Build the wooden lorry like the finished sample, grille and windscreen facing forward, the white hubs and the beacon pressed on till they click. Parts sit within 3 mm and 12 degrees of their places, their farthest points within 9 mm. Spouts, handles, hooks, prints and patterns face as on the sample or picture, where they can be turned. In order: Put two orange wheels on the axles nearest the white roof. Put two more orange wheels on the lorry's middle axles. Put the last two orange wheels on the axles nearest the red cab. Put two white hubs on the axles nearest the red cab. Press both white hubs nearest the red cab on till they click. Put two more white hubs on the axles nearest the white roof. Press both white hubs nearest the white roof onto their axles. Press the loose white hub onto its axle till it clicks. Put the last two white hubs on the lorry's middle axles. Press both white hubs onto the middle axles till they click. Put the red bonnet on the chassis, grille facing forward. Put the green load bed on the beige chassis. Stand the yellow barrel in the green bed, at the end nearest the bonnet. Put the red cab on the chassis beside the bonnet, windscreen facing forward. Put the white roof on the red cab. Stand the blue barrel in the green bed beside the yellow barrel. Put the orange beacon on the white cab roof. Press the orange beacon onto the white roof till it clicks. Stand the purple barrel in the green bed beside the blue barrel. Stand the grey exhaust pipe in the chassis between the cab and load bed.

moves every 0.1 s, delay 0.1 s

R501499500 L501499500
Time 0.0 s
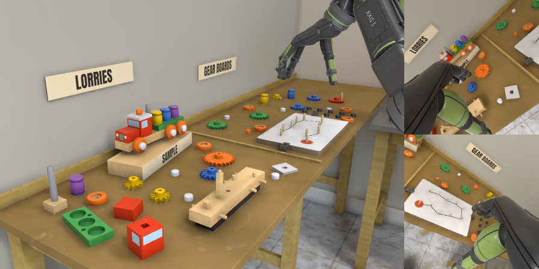C519 R631520537500600500425500566096t515488623i521606624m504606625r487607622l472604602e705488573 L558541472500600500576499434096t515512623i521394624m504394625r487393622l472396602e583536394

hold
R502500501
R502500501e500496502 Le502496497
Re499493503 Le503493495
R501500500e498491503 L502500501e504492493
Re498491503 Le504491493
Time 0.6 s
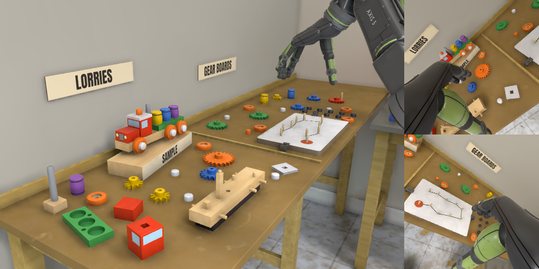C519 R631520537500600500425500566096t515488623i521606624m504606625r487607622l472604602e705485574 L558541472500600500575499434096t515512623i521394624m504394625r487393622l472396602e584534393

Re499489504 Le505489492
Re498487504 L501499500e505487492
Re498486505 Le506486491
Re497486505 Le506484491
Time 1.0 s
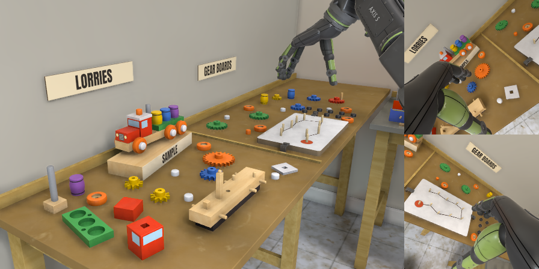C519 R631520537500600500425500566096t515488623i521606624m504606625r487607622l472604602e704480575 L558541472500600500575499434096t515512623i521394624m504394625r487393622l472396602e586528389

Re497486505 Le506484491
R502500500e497486504 Le506484492
Re497486504 L501499500e506484493
Re496486504 Le505483493
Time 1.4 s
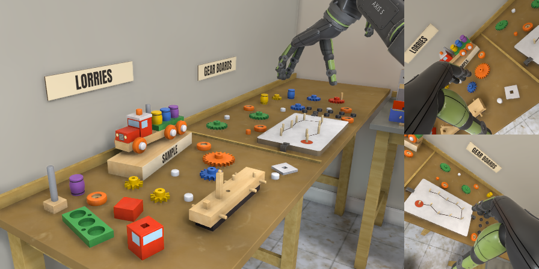C519 R631521537500600500425500566096t515488623i521606624m504606625r487607622l472604602e703474577 L558542472501600499575499434096t515512623i521394624m504394625r487393622l472396602e588521386

R502499500e495486504 Le505482494
Re495486503 Le505482494
Re495486503 Le505483495
Re494486503 L501498500e504482495
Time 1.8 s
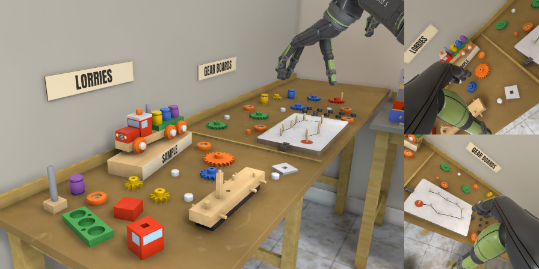C519 R631521537500600500425500566096t515488623i521606624m504606625r487607622l472604602e701468579 L558542472501600499575499434096t515512623i521394624m504394625r487393622l472396602e590514384

Re495487503 Le504482496
R502499500e495490502 Le503486497
Re496492501 Le502490498
R502498500e497494501 Le501492499
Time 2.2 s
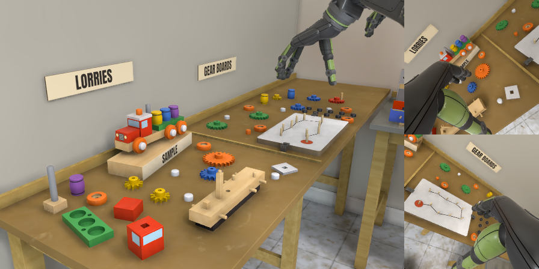C519 R631521537500600500425500566096t515488623i521606624m504606625r487607622l472604602e699463580 L558542472501600499575499434096t515512623i521394624m504394625r487393622l472396602e592507382

Re498496501
hold
hold
hold
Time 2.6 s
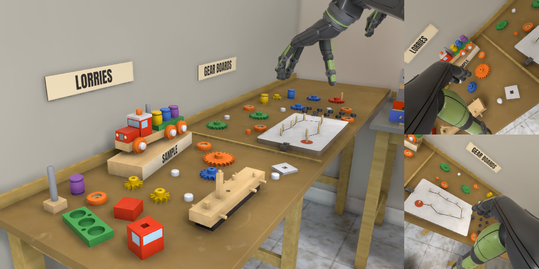C519 R631520537500600500425500566096t515488623i521606624m504606625r487607622l472604602e698462580 L558542472501600500575499434096t515512623i521394624m504394625r487393622l472396602e592506382

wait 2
Li499500500m500507500r500502500
Li497500500m500533494r500520501l501508504
Li495500500m501555473r501551487l503537506
Lm502550457r502562457l507561486
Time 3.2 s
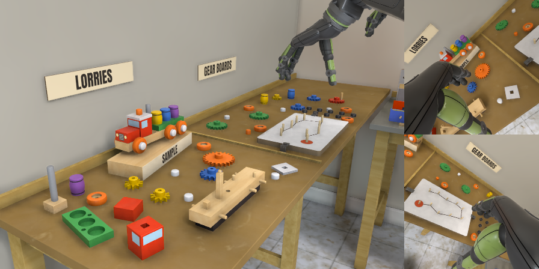C519 R631520537500600500425500566096t515488623i521606624m504606625r487607622l472604602e698462580 L558542472501600500575499434085t515512623i518395624m504430617r488419621l473410608e592506382

Li497500500m502526461r502541448l506552460
Lm501508479l504525456
Lm500502493r501501485l500503475
Lm500501495r500500495l501500492
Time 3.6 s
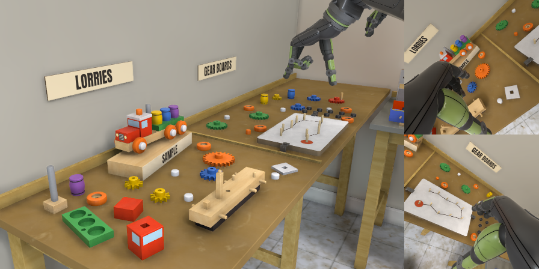C519 R631520537500600500425500566096t515488623i521606624m504606625r487607622l472604602e698462580 L558541472501600500575499434071t515512623i515395624m506457578r490460569l478461565e592506382

Lm500500496r500500498l501500498
Ri499500500m500493500r500499500 Lr500500498l500500498
Ri497500500m500467494r500480501l501492504 Ll500500498
Ri495500500m501445473r501448487l503463506 Ll500500498
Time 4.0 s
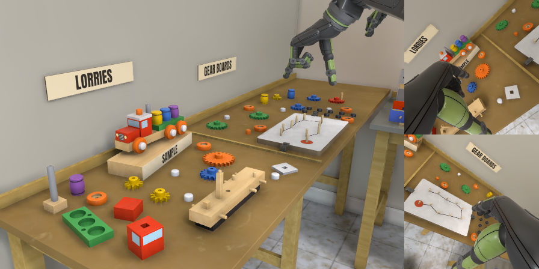C519 R631520537500600500425500566096t515488623i520606624m504594625r487601622l472602603e698462580 L558541472501600500575499434072t515512623i515395624m506457574r490460566l479461562e592506382

Ri495500500m502450457r502438457l507439486 Ll500500498
Rm502473461r502460447l506448460
Rl504475456
Rm500498493r501499488l501496474
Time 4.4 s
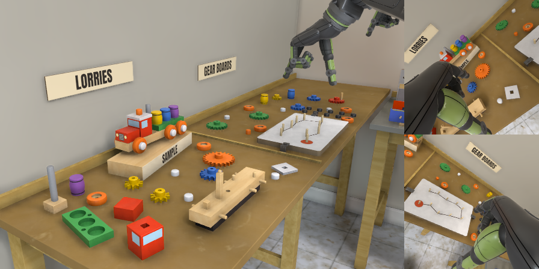C519 R631520537500600500425500566072t515488623i515605624m506544579r490540571l479538571e698462580 L558541472501600500575499434072t515512623i515395624m506457574r490460566l478461560e592506382

Rm500500495r500500498
Rr500500498
Rr500500498l500500498
Rr500500498 B501500499
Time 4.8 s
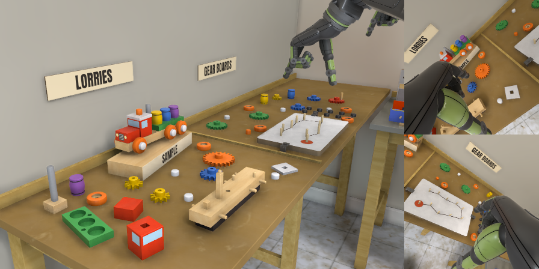C519 R631520537500600500425500566072t515488623i515605624m506544575r490540568l479539562e698462580 L558541472501600500575499434072t515512623i515395624m506457574r490460566l478461560e592506382

Rr500500498l500500498 B508497496
B519493491
Rl500500499 L500499504 B531489485
B541486479
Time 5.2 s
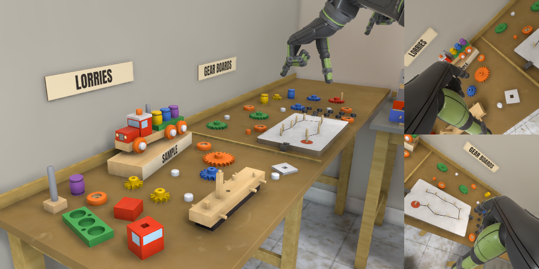C519 R630520544499600501427499568072t515488623i515605624m506544575r490540566l479539560e697462587 L555541481500600500574500432072t515512623i515395624m506457574r490460566l478461560e586506392

B547484476
B549483475
B548483476
B543485478
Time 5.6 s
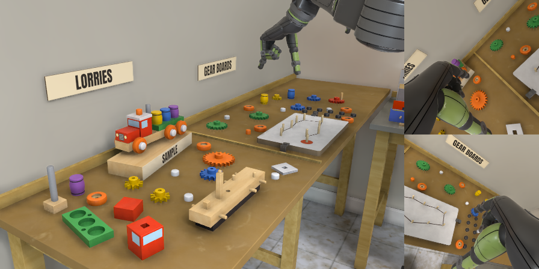C519 R623521570500600500432500573072t515488623i515605624m506544575r490540566l478539560e695462606 L544542513501600499568499427072t515512623i515395624m506457574r490460566l478461560e569506420

B534488482
B523492488
B511496494
hold
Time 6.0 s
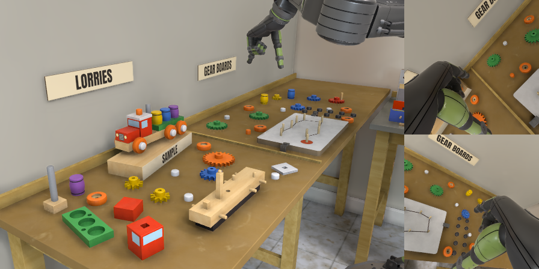C519 R622521583500600500435500576072t515488623i515605624m506544575r490540566l478539560e695461616 L540541529501600499565499424072t515512623i515395624m506457574r490460566l478461560e562506434

hold
hold
hold
hold
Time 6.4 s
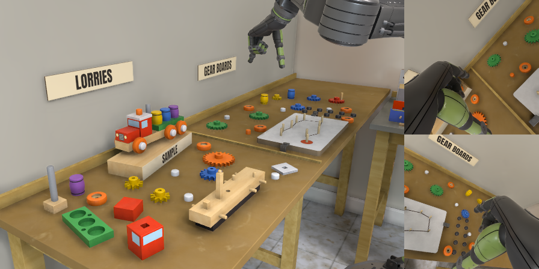C519 R623520581500600501435499576072t515488623i515605624m506544575r490540566l478539560e695462615 L541541527500600500565500424072t515512623i515395624m506457574r490460566l478461560e562506434

hold
hold
hold
hold
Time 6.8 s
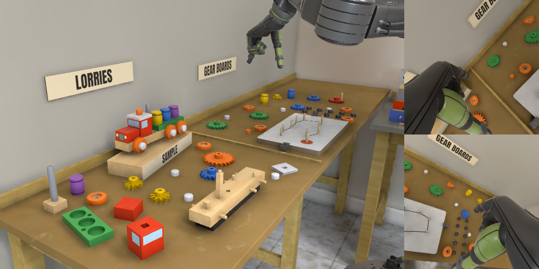C519 R622520582500600500435500576072t515488623i515605624m506544575r490540566l478539560e695462616 L540541528500600499565499424072t515512623i515395624m506457574r490460566l478461560e562506434

R502499500
L501499501
R501500501
hold
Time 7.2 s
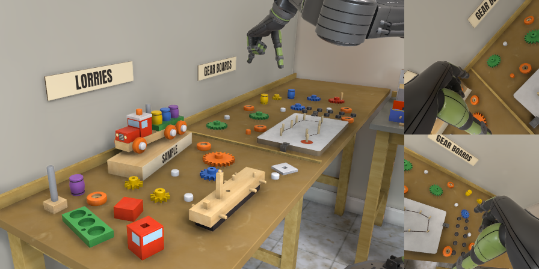C519 R622520582500600500435500576072t515488623i515605624m506544575r490540566l478539560e695462616 L540541528500600500565499424072t515512623i515395624m506457574r490460566l478461560e562506435

hold
hold
hold
hold
hold
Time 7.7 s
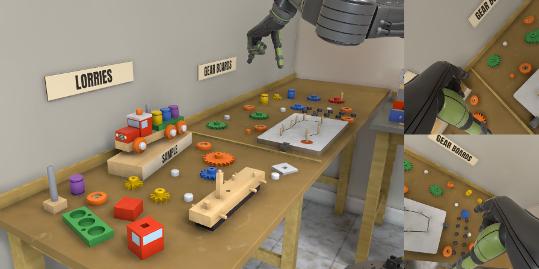C519 R622520582500600500435500576072t515488623i515605624m506544575r490540566l478539560e695462616 L540541528500600500565499424072t515512623i515395624m506457574r490460566l478461560e562506435

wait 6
R509504518504495496500t500504501i500492501 L504509512497506503500t500496501i500508501
R517511535508490492500t500512502i500483502 L507520524495513507500t500488501i500516501
R521522544510488490500t500512501i500484501 L509527532494517509500t500488501i500515501
R521530544511487490500t500512500i500487500 L509528533494517510500t500487500i500513500
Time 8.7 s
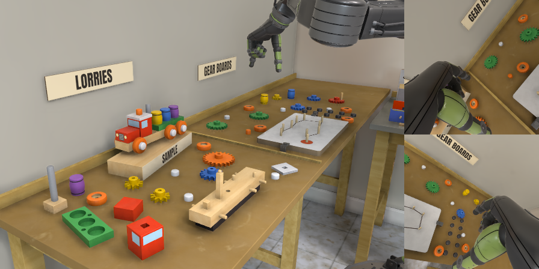C519 R627524592507599509428499569058t515496625i515593625m506544575r490540566l478539560e703468621 L542547534494600495555499417057t515504624i515407625m506457574r490460566l478461560e557508443

R520536541512487490500t500510500i500495500e520520512 L508529532495517511500t500488500i500506500
R519538538513487491500t500504500i500495500l500500499e519520510 L508530530496518511500t500494500i500506500
R519540535514487492500t501521499i502477497m500500498r500500498l501501498e517522509 L509530529497518511500t501478499i502523498m500500498r500499498l501500498
R518543534514487492500t500504500i500499500m500500499r500501500l501500500 L509530529498517512500t500493500i500507500m500500499r500499500l501500499
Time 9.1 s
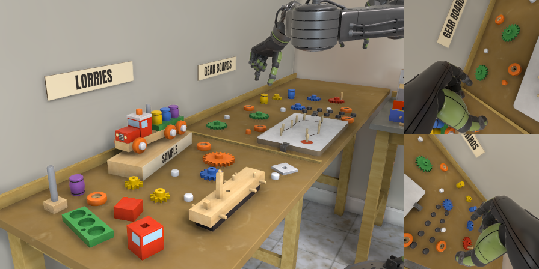C519 R635540612518594529416500554042t515507625i515582625m506544574r490540566l478539560e711477625 L544561549476597491531499405039t515492624i515418625m506457574r490460566l478461560e551513456

R517545532514487493500t500504499i500500501r500500501 L508530529498518512500t499502500i499494500m500500501r500500501
R516548530514487494500t499494500i499512501m500500501r500500501 L508531529499518512500m500500501l500500501
R515550527515487495500e514545509 L508531528500517512500t500506500
R513552524515487496500e517555507 L508532526501517512500e499514522
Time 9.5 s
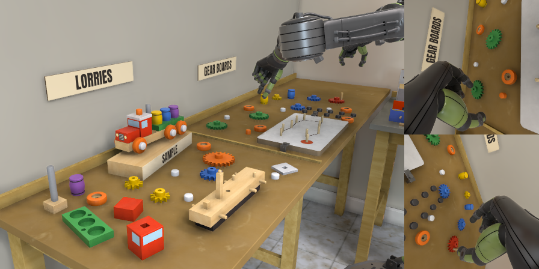C519 R642561627520583552407500536035t515512624i515581626m506544574r490540566l479539560e717492630 L546575562458591497504499400037t515489625i515418625m506457574r490460566l479461560e550521467

R511555519516487497500e517559503 L507533525501518512500e501516520
R509556515516487497500e513556499 L506533522502518511500e503519517
R506554508514488498500e508551495 L505533515502514509500e504519511
R504547503511491499500 L503529508502510507500e504516507
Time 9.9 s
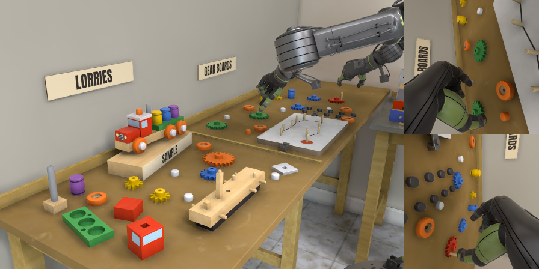C519 R647585636513567573402500517038t515511625i515583625m506544574r490540566l479539560e723516629 L548590573444582512478499402038t515490624i515417625m506457574r490460566l479461560e551529474

R501526500506495500500 L501517503502506504500
R499507500502498501500
R500499500
hold
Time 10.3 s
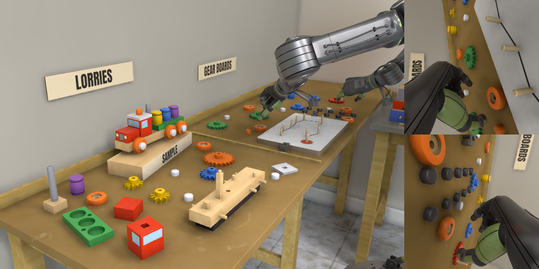C519 R647595636508561579401500511038t515511625i515584625m506544574r490540566l479539560e722522629 L549596575441579517471499404038t515490624i515417625m506457574r490460566l479461560e551531475

L501499499
hold
R500497500
hold
hold
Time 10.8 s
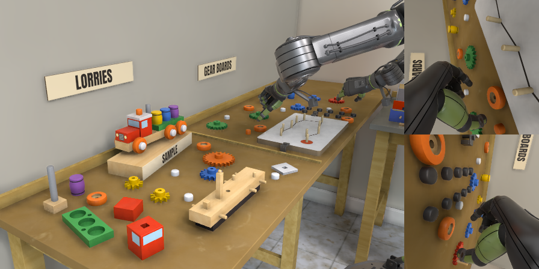C519 R647595637508562578401499511038t515511625i515584625m506544574r490540566l479539560e722521629 L549596575441579517471500404038t515490624i515417625m506457574r490460566l479461560e551531475

hold
R501513500 L501513499
R501526501 L502525498
R501525500501500500500e495519496 L502524498
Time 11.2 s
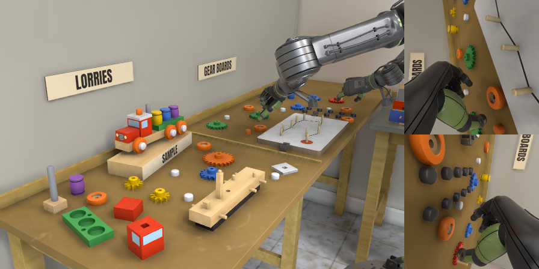C519 R647599637508561578401500511038t515511625i515584625m506544574r490540566l479539560e721525628 L549600575441579517471499404038t515490624i515417625m506457574r490460566l479461560e552534475

R501516499e500517495 L501515499
R501508499e502510497 L501507499
Re501503499
L501499499
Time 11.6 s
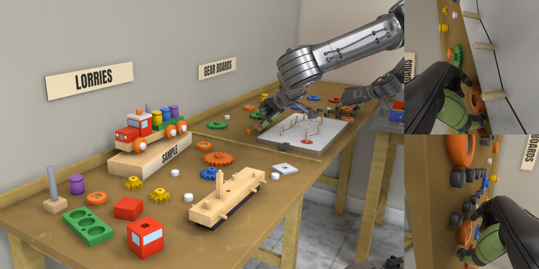C519 R647605637508561579401499511038t515511625i515584625m506544574r490540566l479539560e721529627 L549606574441579517471500404038t515490624i515417625m506457574r490460566l479461560e553537476

hold
hold
hold
R501499499 L500498500
L500497500
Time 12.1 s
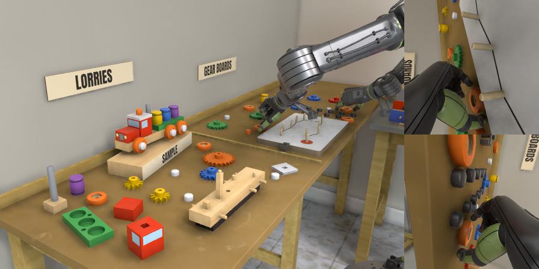C519 R647605637508561579401499511038t515511625i515584625m506544574r490540566l479539560e721529627 L549606574441579517471500404038t515490624i515417625m506457574r490460566l479461560e553537475

hold
R501499499 L501499499
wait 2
Rt500506500i500495500 Lt500493500i500505500
hold
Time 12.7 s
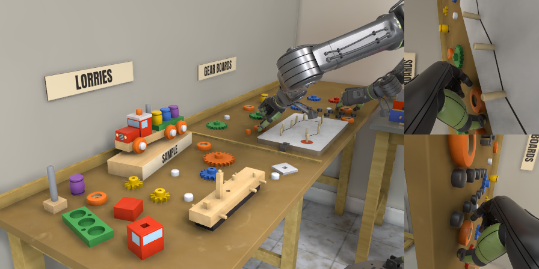C519 R647605637508561579401499511036t515512625i515582625m506544574r490540566l479539560e721529627 L549606574441579517471500404036t515489624i515418625m506457574r490460566l479461560e553537476

Ri500495500 Li500505500
Rt500504500i500495500 Lt500496500i500505500
Rt500503500i500495500 Lt500497500i500505500
Rt500503500i500495500 Lt500497500i500505500
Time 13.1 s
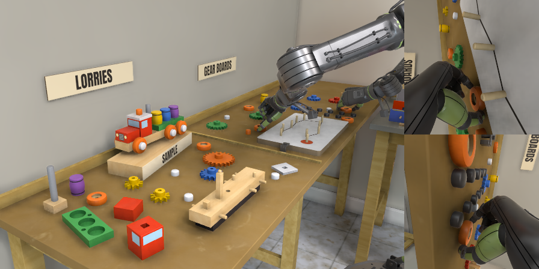C519 R647605637508561579401499511028t515517625i515576626m506544574r490540566l479539560e721529627 L549606574441579517471500404027t515483625i515424625m506457574r490460566l479461560e553537476

Rt500501500i500498500 Lt500499500i500501500
Rt501506499i501494499m500500499r500500499l500501498 Lt500495499i501505499m500500499r500500499l500500499
Rt501511498i501490498m500500497r500500497l500500497 Lt500490498i501509498m500500497r500500497l501500497
Rt501512498i501489498l501500497 Lt501489498i501511498
R501495499t501513498i501488498m500500497r500500497l501500497 L501494499m500500497r500500497l501499497
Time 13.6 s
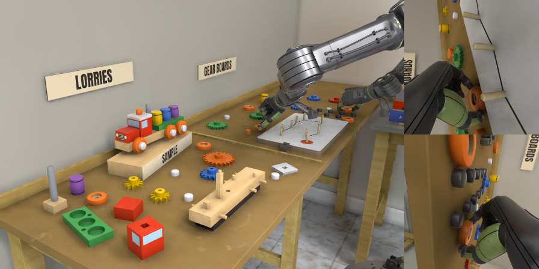C519 R647605637508561579401499511026t515518624i515574625m506544572r490540564l479539558e721529627 L549606574441579517471500404025t515481624i515426625m506457572r490460564l479461558e553537476

R501488499m500500497r500500497 L501487499t501489498i501511498m500500497r500500497l501500497
R506483505497500500500m500500497r500500497l500500498 L501480500500496497500m500500497r500500497l500500498
R516481514492500501500m500500497r500500497l500500498 L501476501499490491500m500500497r500500497l500500498
R520475519488500503500 L503473504500485487500
